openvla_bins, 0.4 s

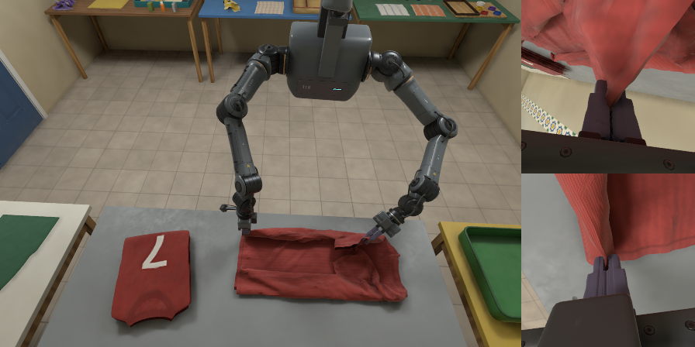R -60 241 1217, 0 69 73, -6 73 -69, 4. L 410 257 1119, -73 66 17, 57 73 -38, 6. Base. Camera 1937, 0 -65 -76

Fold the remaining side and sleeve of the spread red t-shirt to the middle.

126 139 126 128 128 128 4 126 161 126 150 117 109 15 128 128 128
